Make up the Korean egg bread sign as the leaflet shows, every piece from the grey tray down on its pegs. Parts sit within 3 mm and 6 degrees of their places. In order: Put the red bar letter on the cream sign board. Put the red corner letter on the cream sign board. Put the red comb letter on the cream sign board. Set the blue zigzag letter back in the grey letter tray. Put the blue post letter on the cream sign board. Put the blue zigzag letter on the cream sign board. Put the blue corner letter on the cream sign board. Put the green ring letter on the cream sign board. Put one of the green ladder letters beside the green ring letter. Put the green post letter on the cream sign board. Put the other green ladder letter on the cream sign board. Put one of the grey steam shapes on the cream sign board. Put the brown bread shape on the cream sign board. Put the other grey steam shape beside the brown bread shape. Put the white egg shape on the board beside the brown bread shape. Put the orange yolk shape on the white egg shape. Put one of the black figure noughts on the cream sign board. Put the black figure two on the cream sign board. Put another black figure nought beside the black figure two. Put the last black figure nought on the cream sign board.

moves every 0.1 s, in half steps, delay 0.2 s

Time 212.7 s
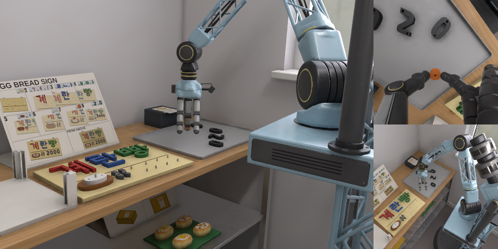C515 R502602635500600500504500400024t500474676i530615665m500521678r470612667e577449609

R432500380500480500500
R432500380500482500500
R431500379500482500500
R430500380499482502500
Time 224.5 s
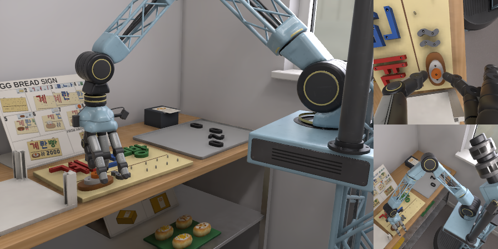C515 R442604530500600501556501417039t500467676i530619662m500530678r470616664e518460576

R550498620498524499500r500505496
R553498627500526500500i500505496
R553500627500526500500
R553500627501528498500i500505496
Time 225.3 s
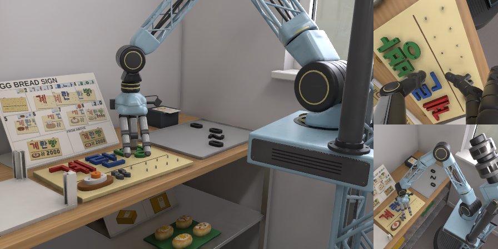C515 R464603581500600500523500403044t500465676i530622659m500533678r470624657e542451593

R551500626501528498500i500503497r500501499
R553500627501526498500e555502540
R553498627501526498500
R555500628500526500500
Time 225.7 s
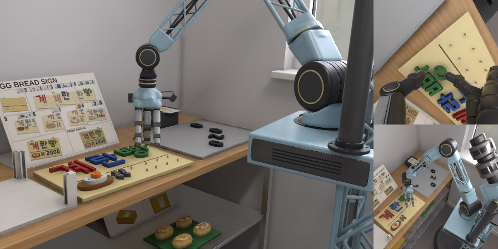C515 R473603604500600500506500400044t500465676i530623659m500533678r470625656e554451601

R553500627500526500500
R553500627500528500500
R553500627503528500500
R554500625503526500500
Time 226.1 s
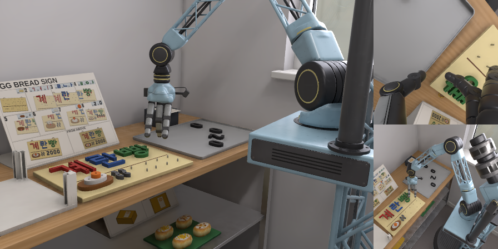C515 R484603629500600499487499401044t500465676i530622659m500533678r470625657e564453609

R554500625503526499500
R555500628500526500500
R555500628500528500500
R553500627500528500500e535532541
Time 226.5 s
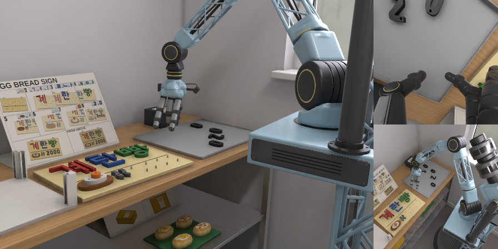C515 R495603655500600500469500405044t500465676i530622659m500533678r470625657e571457616

R551500626503526500500e530534541
R553500627503526499500
R554500625503526500500
R550502617500526500500
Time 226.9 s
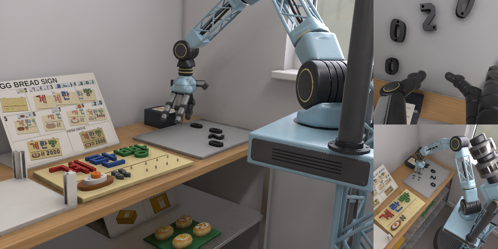C515 R505603680500600500452500412044t500465676i530622659m500533678r470625657e578464624

R546506610502524501500
R538514592503520499500
R530522569503514500500
R516528543503508499500
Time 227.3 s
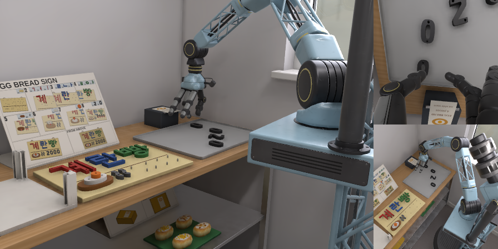C515 R515604702500600499438499422044t500465676i530622659m500533678r470625657e581473632

R510530521
R503520507500502500500
hold
hold
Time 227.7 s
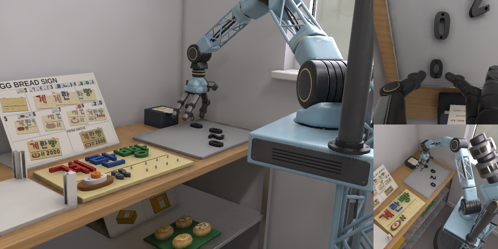C515 R517610708500600499435500424044t500465676i530622659m500533678r470625657e581478635

hold
R497510498
R494520498502500501500
R494530498
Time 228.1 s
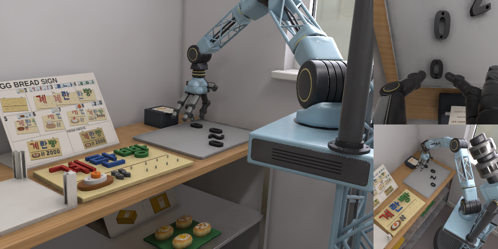C515 R517610708500600499434500424044t500465676i530622659m500533678r470625657e581478635

R496532499
R500528500
R500520500
R500510500
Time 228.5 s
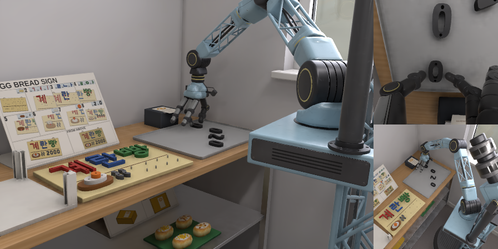C515 R516616708500600500434500424044t500465676i530622659m500533678r470625657e579481637

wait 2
Rt500503500i500503497m500497500
Rt500505500m500495500
hold
Rt500505500i500503497m500495500
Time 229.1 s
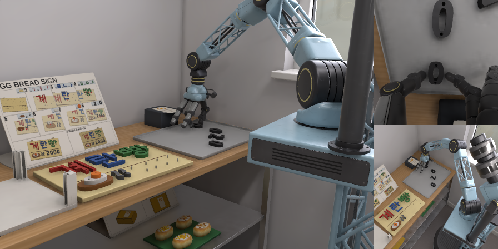C515 R516617708500600500434500424041t500466676i530622660m500531678r470625657e579482637

Rt500505500m500495500
Rt500505500
Rt500502499i500503498m500497499r500498502
Rt500503499i500499500m500495499r500493506
Rt500504499i500497502m500494498r500493506
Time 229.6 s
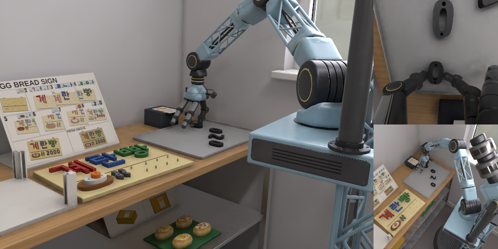C515 R516617709500600500435500424034t500470676i530622659m500527678r470624657e579482637

Ri500493506r500493506
R498492499i500493506r500493505
R499474497i500492506m500495499
R497450486i500498501
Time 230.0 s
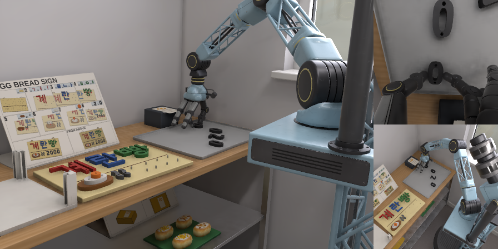C515 R516617708500600500435500424033t500470676i530617664m500526678r470616664e579482637

R492432465i500499500r500495503
R484438433i500498501
R475456400i500495503
R469478376500502500500e490434447
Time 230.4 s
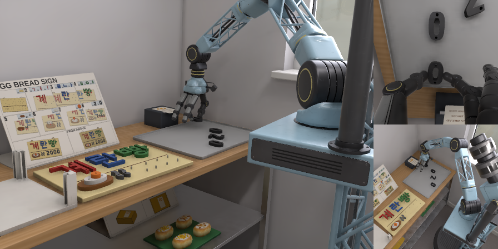C515 R515606702499600501435500424033t500470676i530612667m500527678r470610668e580472631

R468492368
R469500366498502499500
R469500366
R467500365
